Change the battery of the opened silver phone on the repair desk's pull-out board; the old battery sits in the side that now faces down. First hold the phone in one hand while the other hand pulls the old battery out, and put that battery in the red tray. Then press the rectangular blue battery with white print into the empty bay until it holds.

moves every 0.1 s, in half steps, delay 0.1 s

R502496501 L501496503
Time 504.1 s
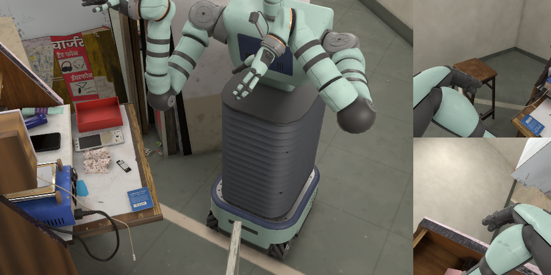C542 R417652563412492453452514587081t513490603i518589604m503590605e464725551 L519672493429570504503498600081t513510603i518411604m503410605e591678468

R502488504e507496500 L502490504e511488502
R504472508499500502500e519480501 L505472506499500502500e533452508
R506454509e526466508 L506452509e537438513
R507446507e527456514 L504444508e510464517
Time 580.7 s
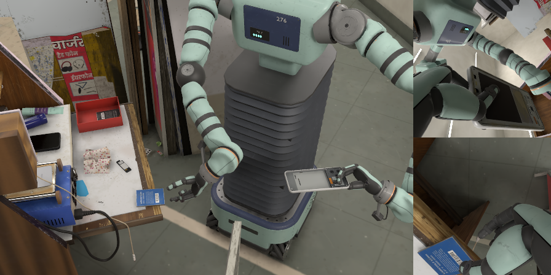C542 R473758475405510472510599503024t513514605i513565605m505537562e488702546 L584726458402492482513537408000t537450593i517468601m504475595e648683490

R475498499
R469500496
R472498496
R483498499
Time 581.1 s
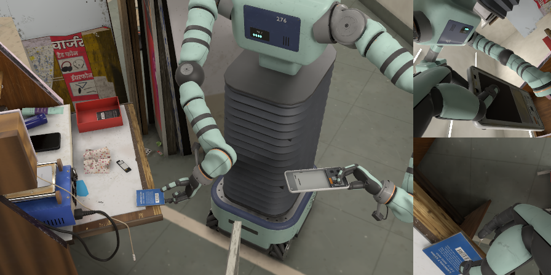C542 R468759474404510472510599503024t513514605i513565605m505537562e487701546 L584726458402492482513537408000t537450593i517468601m504475595e648683490

R494496503
hold
Rt500504500i500498500
Rt500506500i500496500
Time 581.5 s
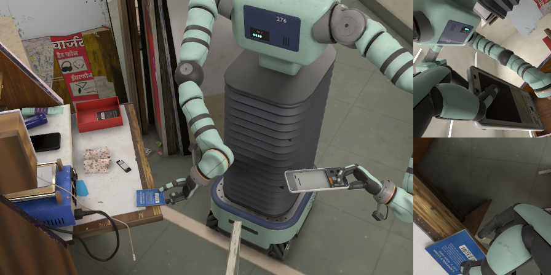C542 R467759473405511472510599503024t513514605i513565605m505537562e487701546 L584726458402492482513537408000t537450593i517468601m504475595e648683490

hold
Rt500505500i500496500
Rt500504500i500496500
Rt500504500i500496500
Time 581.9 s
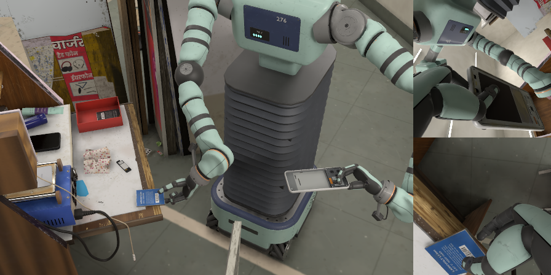C542 R467759473405510472510599503016t513520605i513561605m505537562e487701546 L584726458402492482513537408000t537450593i517468601m504475595e648683490

Rt500504500i500496500
Rt500504500i500496500
Rt500504500i500496500
Rt500504500i500496500
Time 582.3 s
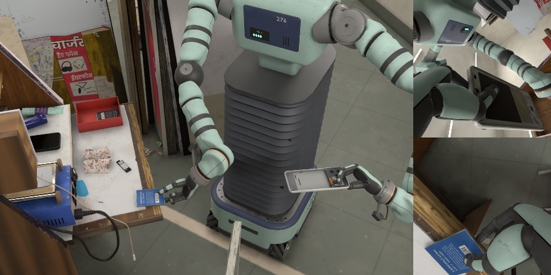C542 R467759473405510472510599503009t513524605i513556605m505537562e487701546 L584726458402492482513537408000t537450593i517468601m504475595e648683490

Rt500504500i500496500
Rt499505500i500496500
Rt499505500i500496500
Rt499505500i500496500
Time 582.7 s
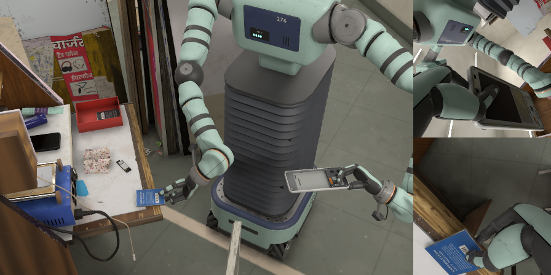C542 R467759473405510472510599503002t513529605i513551605m505537562e487701546 L584726458402492482513537408000t537450593i517468601m504475595e648683490

Rt500505500i500495500
Rt500505500i500495500
Rt500501500i500495500
Rt501504499i501497499
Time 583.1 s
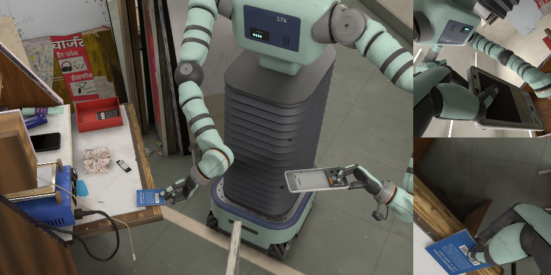C542 R467759473405510472510599503000t512533605i513547606m505537562e487701546 L584726458402492482513537408000t537450593i517468601m504475595e648683490

Rt501512495i502489495m500500498
Rt502520492i503483492m500500497
Rt502522490i503481491
Rm500500497
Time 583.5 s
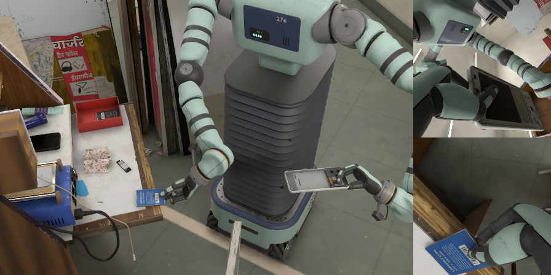C542 R467759473405510472510599503000t513534605i515546605m505537560e487701546 L584726458402492482513537408000t537450593i517468601m504475595e648683490

Rt502520491m500500497
hold
Ri502481491m500500497
R500494506
R504470507
R508446506m500500498
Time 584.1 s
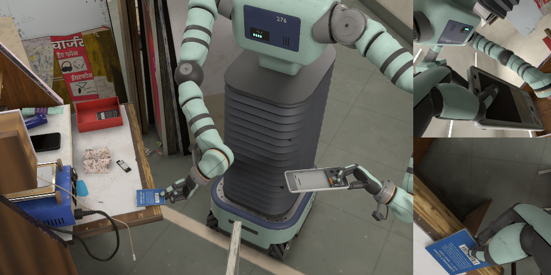C542 R467759474405510472510599503000t513535604i514546605m506537556e487701546 L584726458402492482513537408000t537450593i517468601m504475595e648683490

R510434507
R510434507499498501500
R504446516494490500500m500501498
R498456527487480498500
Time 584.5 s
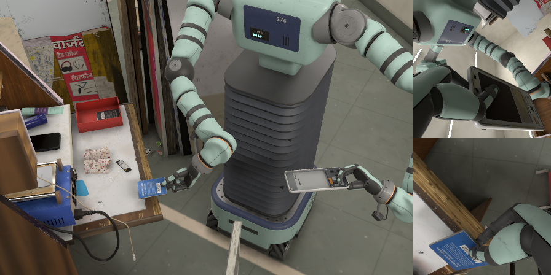C542 R469746474405511471510599503000t512535604i514546605m506537554e479698547 L584726458402492482513537408000t537450593i517468601m504475595e648683490

R493456534483468499500
R493452539483460499500
R493452542484456501500e411470557
R492454541484454504500
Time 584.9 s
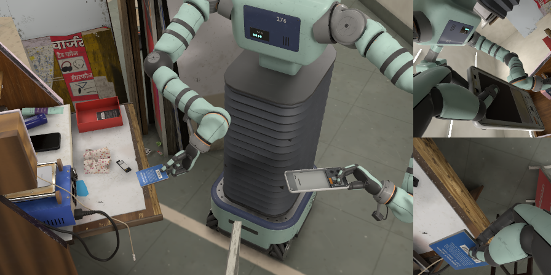C542 R469737480414508449512599495000t512535604i514546605m506538552e460697557 L584726458402492482513537408000t537450593i517468601m504475595e648683490

R492458538486452505500
R490462536490450507500
R489462535493450507500
R490464534494448508500 L493496507
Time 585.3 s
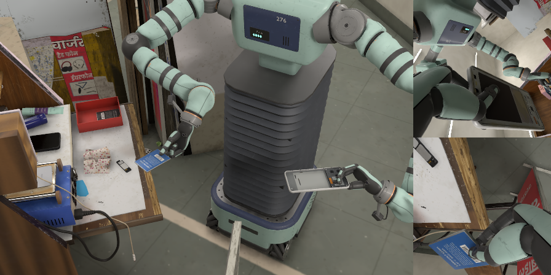C542 R468727487438499422512599489000t512535604i514546605m506538552e443688571 L584726458402492482513537408000t537450593i517468601m504475595e648683490

R489468532494446511500 L460494521500506500500
R488470531494446511500 L425492537500510500500
R485472531498446513500 L410492544500512500500
R485474531501446513500 L407490544499512499500
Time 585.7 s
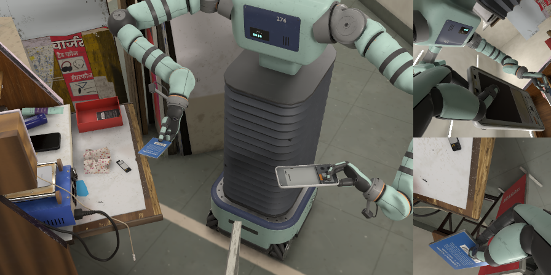C542 R467720493473492404509599489000t512535604i514546605m506538552e432676587 L576726462401491486510537408000t537450593i517468601m504475595e647683489

R486476529502446514500 L408492545499512499500e462504480
R488476528504446516500 L408492545500512500500e455508479
R486478526504446516500 L408492545500512500500e451514480
R485480525507446516500 L410492544500512500500e450516481
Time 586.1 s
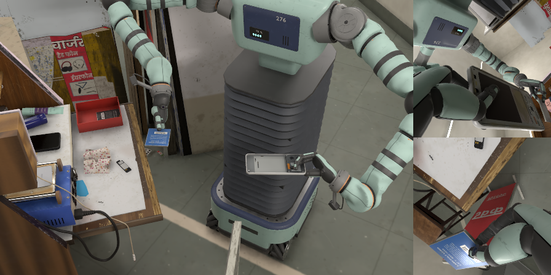C542 R465715500514493401502600493000t512535604i514546605m506538552e429661600 L555725472400491495501537407000t537450593i517468601m504475595e639684485

R484480524508448517500 L408492545500512500500
R484482521508450517500 L410492544499512499500
R484482521511450517500 L410492544499512499500
R485482522515450519500t505520491e528430463 L410492544500512500500
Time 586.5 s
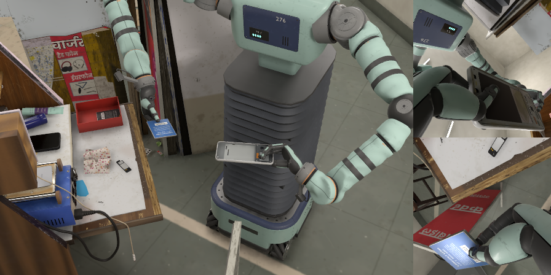C542 R464712505551502414492600497000t512535604i514546605m506538552e432642600 L535724481400491505492537407000t537450593i517468601m504475595e628688481

R484484524516452520500e524452467 L410492544500510500500
R484488524518454519500e519468468 L410492544499510499500
R485490522521456519500e514482474 L408492545500512500500
R485490522521458519500e511490473 L408492542500512500500
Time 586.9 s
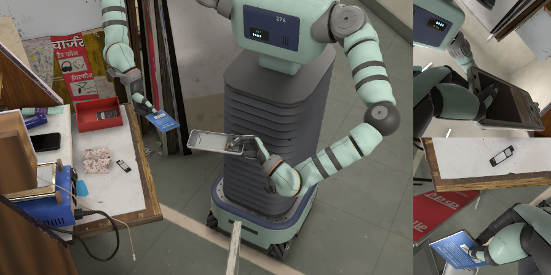C542 R461710511577519438479598503000t513535604i514546605m506538552e437631595 L514723491401491514484537408000t537450593i517468601m504475595e612692480

R485492522523458519500e509496469 L408492542500510500500
R488492522525462518500e509498469 L410492544500510500500
R489492521524468516500e508500471 L410492544499510499500
R491492517518474513500e506502475 L415492541499510499500
